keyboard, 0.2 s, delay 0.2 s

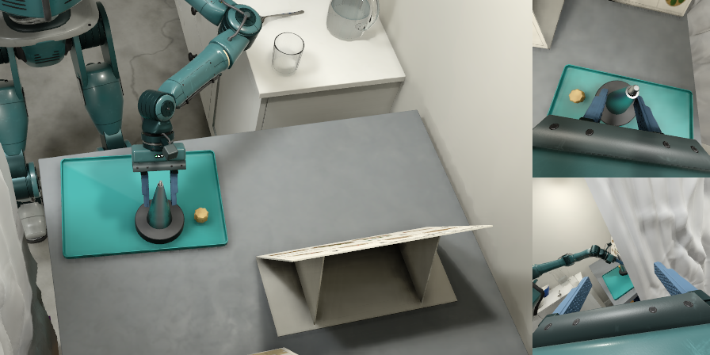R -557 1239 959, 97 7 -24, -25 17 -95, 110. L -48 1433 905, 9 80 -60, -99 0 -15, 47. Base. Camera 1530, 10 82 56, 99 -13 0

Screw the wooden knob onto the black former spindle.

L> r4 w1 z7
